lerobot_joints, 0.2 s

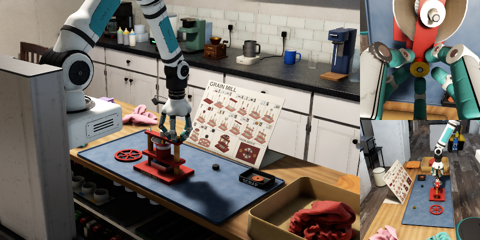R joints 3 35 119 0 26 45, 509 -27 178, 0 0 -100, 66 -75 0, 34, tips 0 -25 146, 24 -7 147, 15 20 147, -14 20 147, -24 -8 147. Torso joints 880. Base. Camera -710 -1021 804, 73 59 -34, 63 -78 0
{"j1.pos": 3.5, "j2.pos": 34.7, "j3.pos": 118.9, "j4.pos": -0.2, "j5.pos": 26.3, "j6.pos": 45.5, "grip.pos": 21, "thumb_x.pos": 0.0, "thumb_y.pos": -25.1, "thumb_z.pos": 146.2, "index_x.pos": 23.8, "index_y.pos": -7.3, "index_z.pos": 146.7, "middle_x.pos": 14.7, "middle_y.pos": 19.8, "middle_z.pos": 146.6, "ring_x.pos": -14.5, "ring_y.pos": 20.3, "ring_z.pos": 146.8, "little_x.pos": -23.6, "little_y.pos": -7.5, "little_z.pos": 146.5, "t1.pos": 879.6, "forward.pos": 0.0, "left.pos": 0.0, "turn_left.pos": 0.0}

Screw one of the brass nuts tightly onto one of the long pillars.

{"j1.pos": 3.5, "j2.pos": 34.7, "j3.pos": 118.8, "j4.pos": -0.2, "j5.pos": 26.3, "j6.pos": 18.5, "grip.pos": 21, "thumb_x.pos": 0.0, "thumb_y.pos": -24.4, "thumb_z.pos": 146.3, "index_x.pos": 23.8, "index_y.pos": -7.4, "index_z.pos": 146.8, "middle_x.pos": 14.7, "middle_y.pos": 19.8, "middle_z.pos": 146.7, "ring_x.pos": -15.1, "ring_y.pos": 20.3, "ring_z.pos": 147.1, "little_x.pos": -23.6, "little_y.pos": -8.2, "little_z.pos": 147.3, "t1.pos": 879.6, "forward.pos": 0.0, "left.pos": 0.0, "turn_left.pos": 0.0}
